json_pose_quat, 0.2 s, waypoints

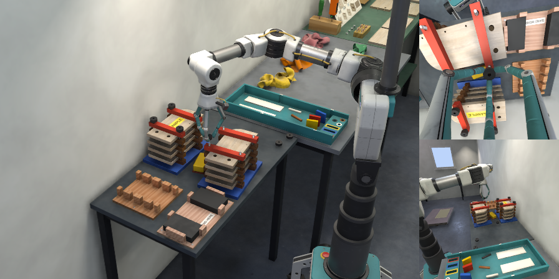R 615 15 218, 1 0 -100, 84 54 0, 26, tips 0 -19 199, 17 9 199, -17 11 199. Base. Camera 227 1748 1437, 18 -80 -57, -98 -22 0
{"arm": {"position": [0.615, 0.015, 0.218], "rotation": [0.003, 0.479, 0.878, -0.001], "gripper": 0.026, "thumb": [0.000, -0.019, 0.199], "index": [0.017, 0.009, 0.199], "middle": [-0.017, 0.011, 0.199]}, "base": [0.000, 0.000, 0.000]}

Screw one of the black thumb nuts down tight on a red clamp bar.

{"arm": {"position": [0.609, 0.018, 0.210], "rotation": [0.001, 0.461, 0.887, 0.001], "gripper": 0.012, "thumb": [0.000, -0.010, 0.197], "index": [0.003, 0.002, 0.194], "middle": [-0.005, 0.003, 0.195]}}
